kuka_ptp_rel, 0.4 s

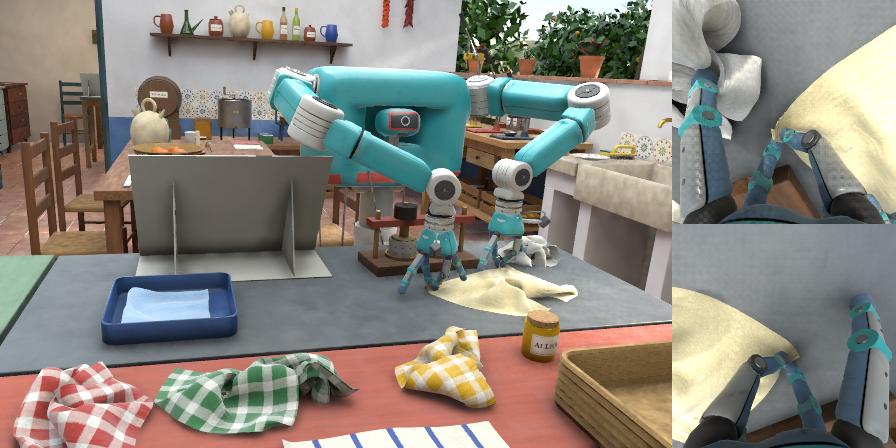R joints 82 24 -94 76 -91 67 55, 477 -63 13, 0 0 -100, -97 -23 0, 0, tips 0 -2 123, 85 0 117, 0 5 124, -86 0 117. L joints 84 46 -105 111 -101 59 106, 384 171 16, 1 0 -100, 93 38 1, 0, tips 0 2 122, 87 0 116, 0 -7 127, -86 0 116. Torso joints 475. Base. Camera 1489 -644 452, -91 32 -26, 32 95 4

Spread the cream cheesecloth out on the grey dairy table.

R: PTP_REL {A1 0.33, A2 0.31, A3 0.15, A4 0.51, A5 0.15, A6 0.25, A7 0.20}
R: SET_index({index_x -6.6, index_y 0.0, index_z 2.9})
R: SET_ring({ring_x 4.9, ring_y 0.0, ring_z 2.7})
L: PTP_REL {A1 0.37, A2 0.41, A3 0.19, A4 0.44, A5 0.35, A6 0.25, A7 -0.09}
L: SET_index({index_x -4.4, index_y 0.0, index_z 2.4})
L: SET_ring({ring_x 4.5, ring_y 0.0, ring_z 2.5})
